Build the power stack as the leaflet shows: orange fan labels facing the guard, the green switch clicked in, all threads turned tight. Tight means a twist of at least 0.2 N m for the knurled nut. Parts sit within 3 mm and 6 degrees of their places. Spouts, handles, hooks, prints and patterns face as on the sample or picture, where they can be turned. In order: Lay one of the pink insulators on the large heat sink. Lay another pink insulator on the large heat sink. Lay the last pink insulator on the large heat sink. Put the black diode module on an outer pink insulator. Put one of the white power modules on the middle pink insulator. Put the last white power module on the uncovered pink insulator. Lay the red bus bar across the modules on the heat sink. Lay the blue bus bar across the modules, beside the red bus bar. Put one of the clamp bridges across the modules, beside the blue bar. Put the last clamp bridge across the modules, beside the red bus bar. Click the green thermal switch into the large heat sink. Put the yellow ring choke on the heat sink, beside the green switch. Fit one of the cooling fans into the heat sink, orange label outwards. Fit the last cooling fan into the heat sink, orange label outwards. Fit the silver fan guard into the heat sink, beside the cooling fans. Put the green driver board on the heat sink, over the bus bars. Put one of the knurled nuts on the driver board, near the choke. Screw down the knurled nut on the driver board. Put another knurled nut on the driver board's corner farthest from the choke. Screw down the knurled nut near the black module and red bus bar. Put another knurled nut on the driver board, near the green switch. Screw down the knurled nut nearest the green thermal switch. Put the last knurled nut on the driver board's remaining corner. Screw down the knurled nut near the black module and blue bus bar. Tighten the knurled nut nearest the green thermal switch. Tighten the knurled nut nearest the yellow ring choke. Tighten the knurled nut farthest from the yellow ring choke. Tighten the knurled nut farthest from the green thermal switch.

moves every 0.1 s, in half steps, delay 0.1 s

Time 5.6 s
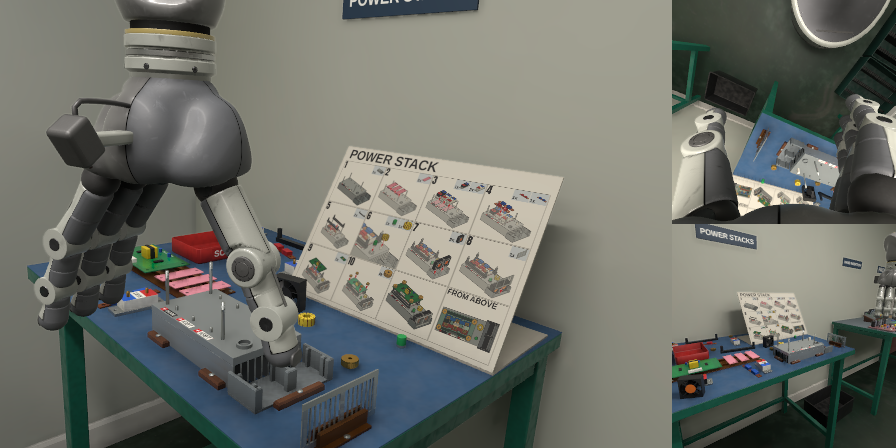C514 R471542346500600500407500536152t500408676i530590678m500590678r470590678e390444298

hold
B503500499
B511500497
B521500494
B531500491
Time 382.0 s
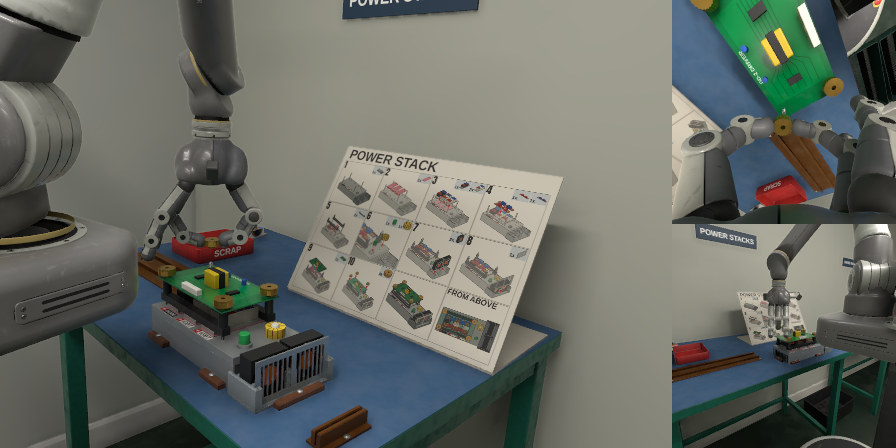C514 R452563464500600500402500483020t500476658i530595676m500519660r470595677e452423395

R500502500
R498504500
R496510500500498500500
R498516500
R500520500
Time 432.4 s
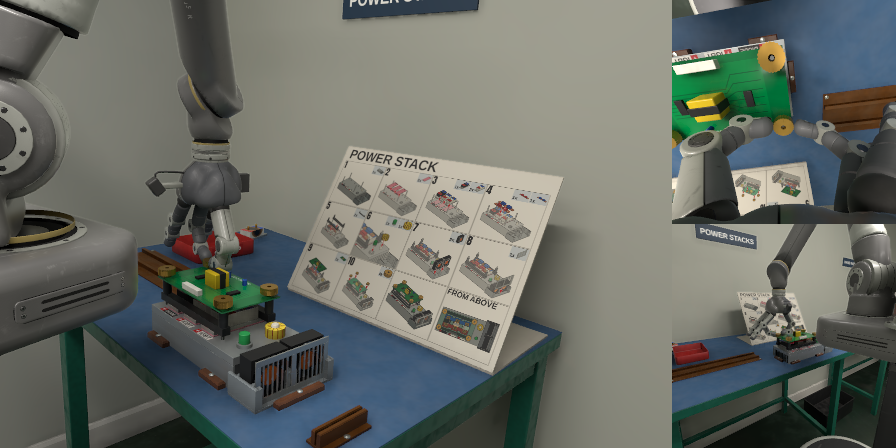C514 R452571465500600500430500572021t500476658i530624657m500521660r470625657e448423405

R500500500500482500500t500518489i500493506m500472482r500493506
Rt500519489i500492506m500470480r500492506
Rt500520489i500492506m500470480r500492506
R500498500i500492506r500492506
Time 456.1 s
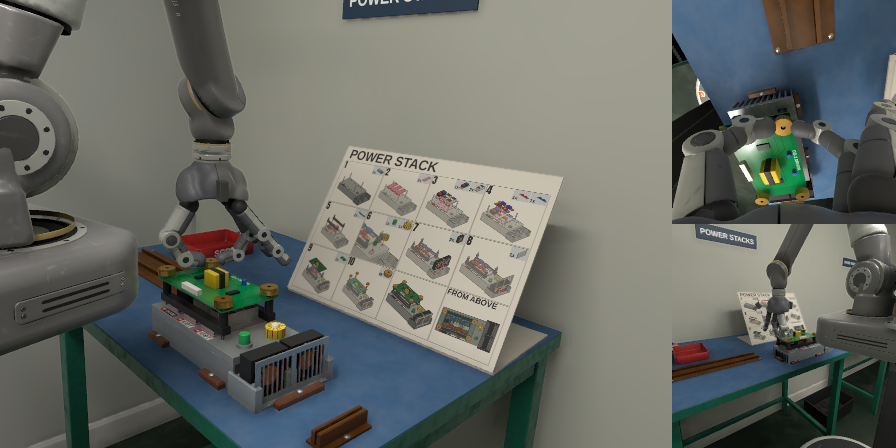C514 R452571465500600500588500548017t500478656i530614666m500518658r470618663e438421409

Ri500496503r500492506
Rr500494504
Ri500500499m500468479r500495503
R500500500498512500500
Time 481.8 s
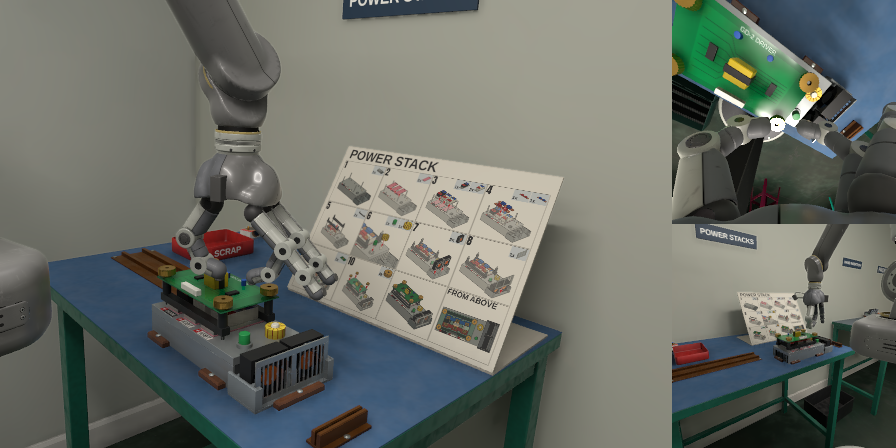C514 R470563427500600500599500488030t500472658i530625657m500526660r470625657e424420381

R512500512500430498500
R512500512500430498500
R514498512500432500500
R514500512500432500500
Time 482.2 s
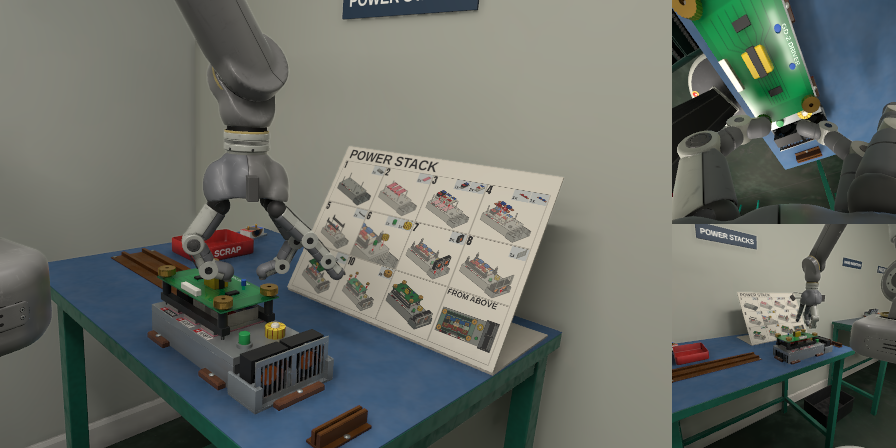C514 R472563430501600500591499541030t500472658i530625657m500526660r470625657e427421382

R514500512500432500500
R512500514500432500500
R512500512500432500500
R512500512500432500500
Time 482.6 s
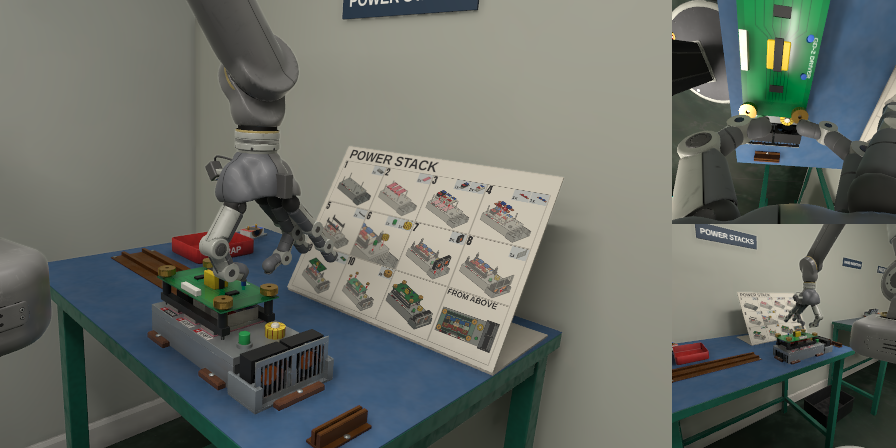C514 R475563433501600500557500582030t500472658i530624657m500526660r470625657e430422382

R514500512500432500500
R512500510500436500500
R510504508500448500500e522506496
R508508508500464500500
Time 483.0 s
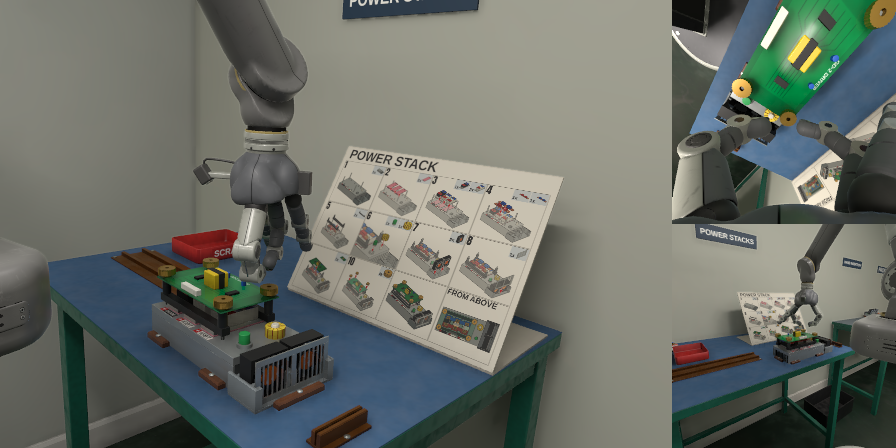C514 R478563435501600500510500600030t500472658i530624657m500526660r470625657e435423382

R504512504500480500500
R500514502500492500500
hold
hold
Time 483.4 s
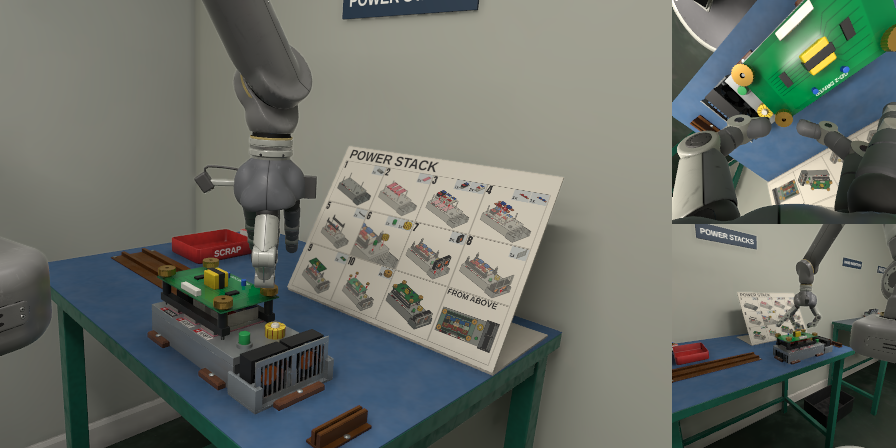C514 R479566436500600500496500600030t500472658i530624657m500526660r470625657e437424383

R500500500500500500500
hold
hold
Rt500501500
R502504500500498500500m500499500
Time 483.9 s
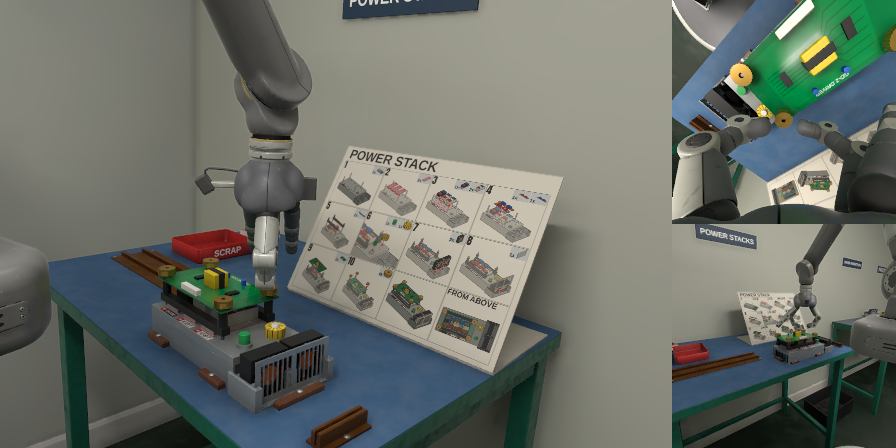C514 R479566436500600500496500600030t500472658i530624657m500526660r470625657e437424383

R504510500500496500500
R504518498
R500522498
R500518500
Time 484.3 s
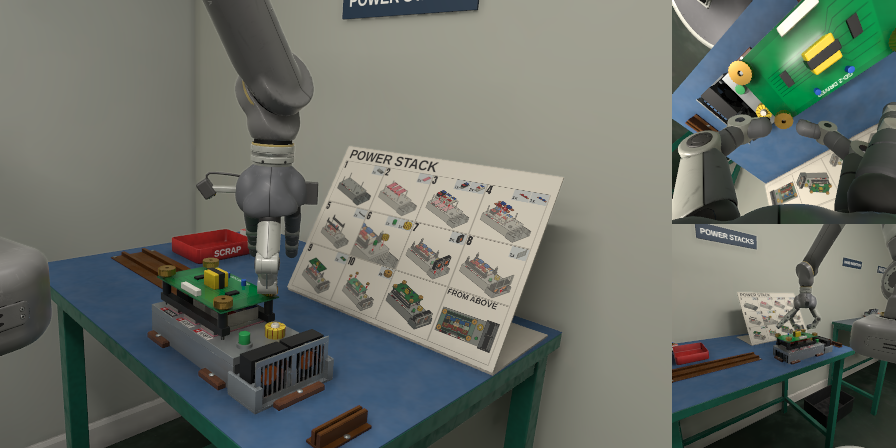C514 R479569436500600500494500600029t500473658i530624657m500525660r470625657e440426384

R500512500
R500506500
hold
hold
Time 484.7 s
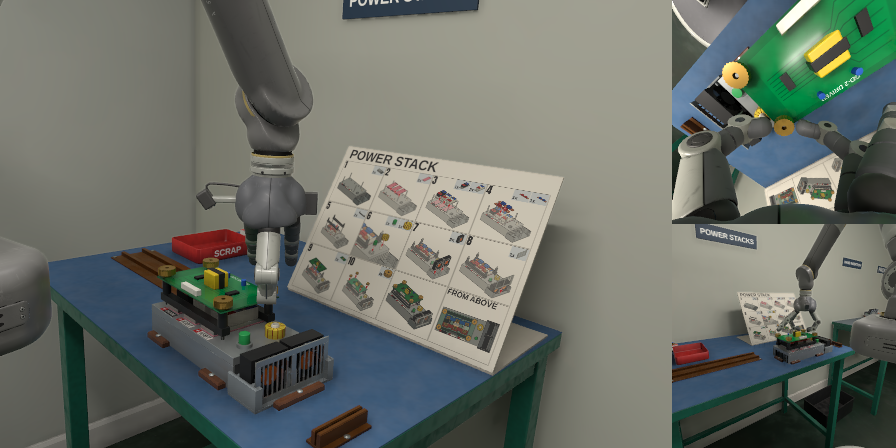C514 R479571436500600500494500600029t500473658i530624657m500525660r470625657e441426385

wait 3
R500500500500498500500t500504500m500496500
R500500500500486500500t500507500m500493500
R500500500500476500500t500501499i500499501m500497499r500498501
R500500500500484500500t500503498i500495504m500494497r500494506
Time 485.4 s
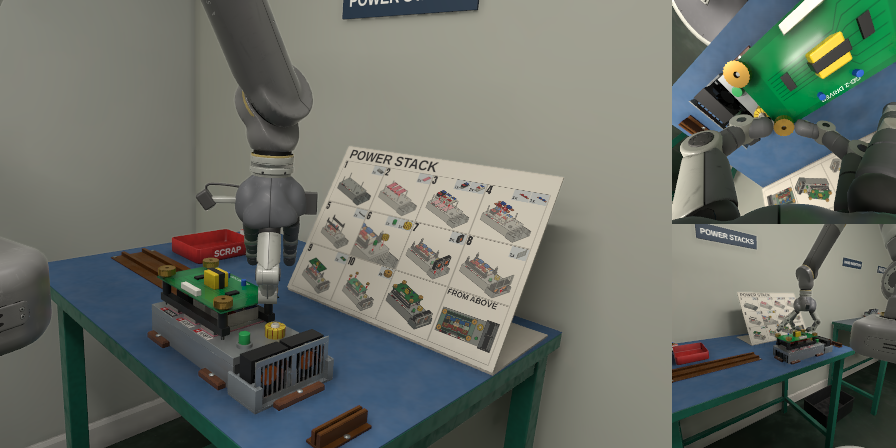C514 R479571436500600500487500599022t500476658i530624657m500522660r470625657e442427385

Rt500505497i500493506m500490495r500493506
Ri500493506r500492506
Rt500507498i500492506m500490496r500492506
R500498500500508500500i500492506m500490496r500492506
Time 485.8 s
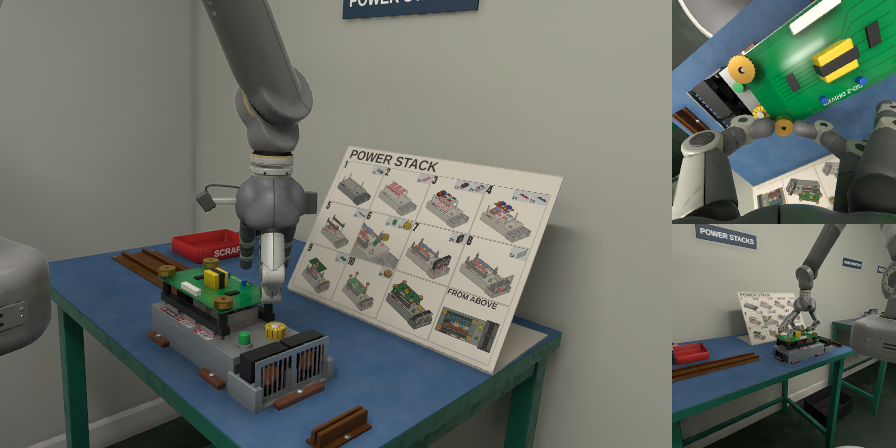C514 R479571436500600500482500598020t500477657i530618663m500520659r470616664e442427385

R500498500500546500500i500492506r500492505
R500500500500588500500i500492505r500492505
R500500500500604500500i500492505m500489495r500492505
R500500500500606500500i500495503r500492505
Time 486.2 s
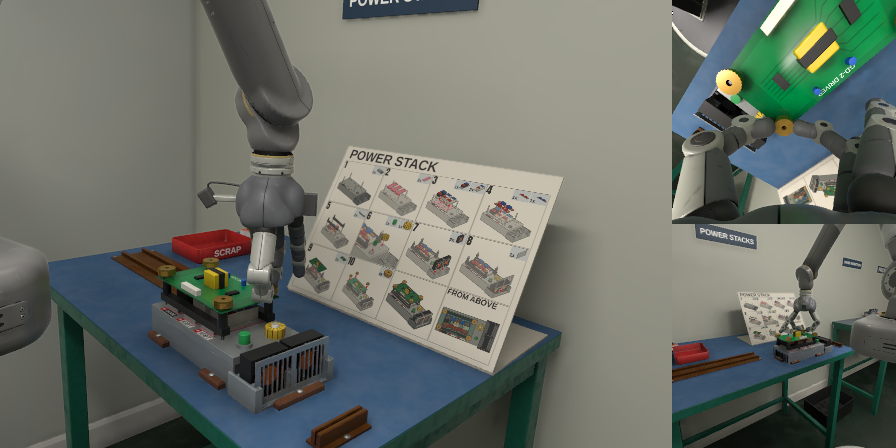C514 R479571436500600500528500596020t500477657i530607670m500521659r470607670e439426387

R500500500500608500500i500495503r500492505
R500500500500608500500
R500500500500608500500
R500500500500606500500
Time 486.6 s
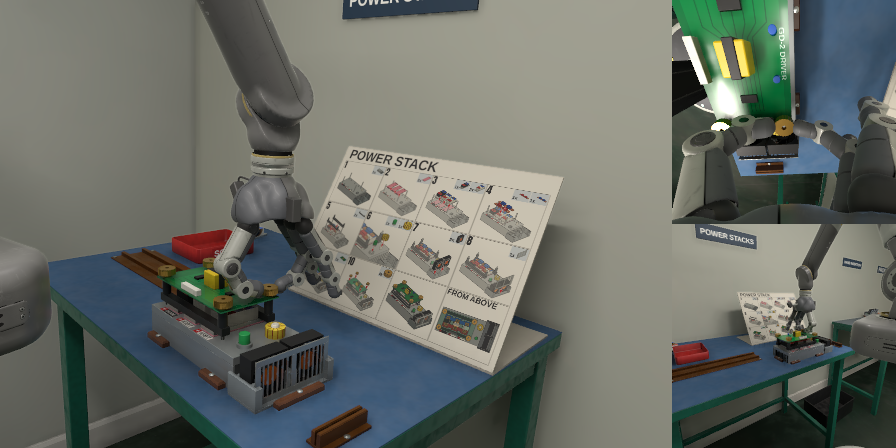C514 R479571436500600500590500543020t500477657i530602673m500521659r470599675e435426392

R500500498500606500500
R500500498500608500500
R500500500500608500500e486500512
R500500500500606500500
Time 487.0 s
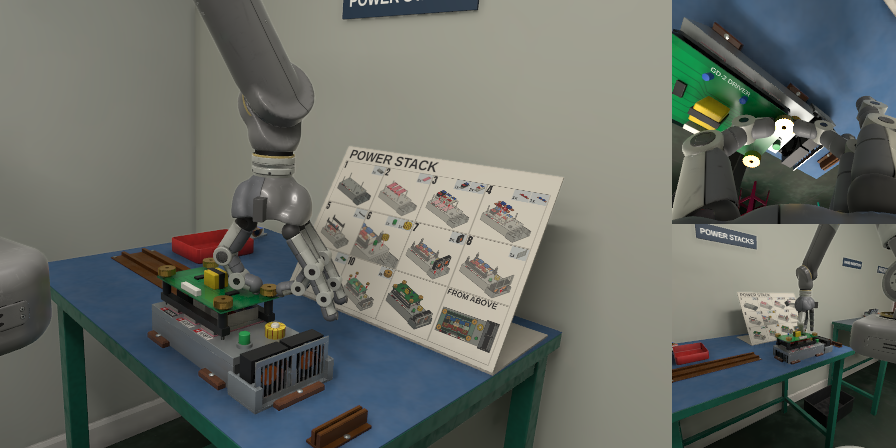C514 R479571436500600500592500462020t500477657i530602674m500521659r470598676e432426395

R500498498500606500500
R498500500498608500500
R498500500498608500500t500504498i500499500m500493497
R500500500500606498500t500501500i500499500m500499500
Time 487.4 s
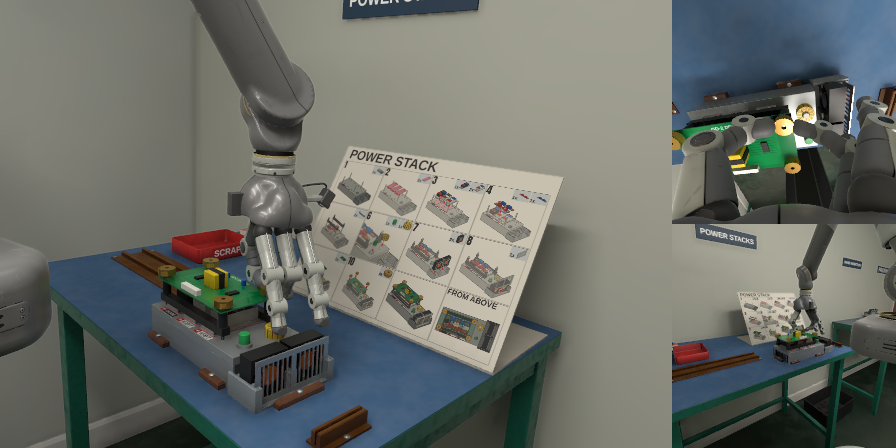C514 R479571436499600500533500406020t500477658i530601674m500521659r470598676e428427399

R500500500500578498500t500499500i500501500m500501500
R498500500500496500500t500497500i500501500m500502500
R500500500500422500500t500497500m500502500
R500498498500394500500
